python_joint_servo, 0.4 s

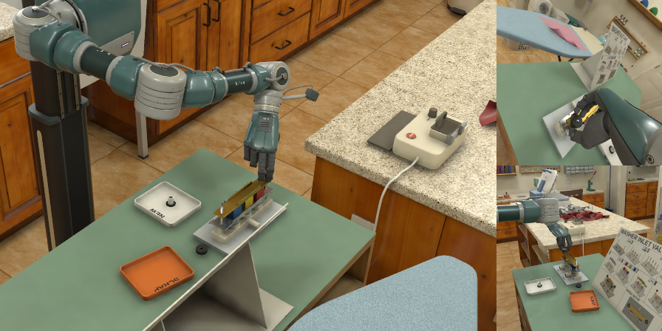R joints 87 0 -103 80 65 -108 141, 540 72 962, 2 -3 -100, 49 -87 4, 29, tips 15 25 124, 23 69 125, 6 68 125, -10 40 66, -22 39 60. Torso joints 746. Base. Camera 1312 -1154 2045, -45 67 -59, 81 59 5
arm.servo_j([1.522, -0.008, -1.790, 1.396, 1.131, -1.884, 2.455])
arm.gripper.move(0.029)
arm.move_thumb(0.015, 0.025, 0.124)
arm.move_index(0.023, 0.069, 0.125)
arm.move_middle(0.006, 0.068, 0.125)
arm.move_ring(-0.010, 0.040, 0.066)
arm.move_little(-0.022, 0.039, 0.060)
torso.move(0.746)
base.move(0.000, 0.000, 0.000)

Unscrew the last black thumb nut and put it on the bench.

arm.servo_j([1.483, -0.128, -1.761, 1.084, 1.317, -2.018, 2.741])
arm.gripper.move(0.017)
arm.move_thumb(0.015, 0.030, 0.124)
arm.move_index(0.023, 0.065, 0.125)
arm.move_middle(0.006, 0.063, 0.125)
arm.move_little(-0.021, 0.039, 0.059)
torso.move(0.747)
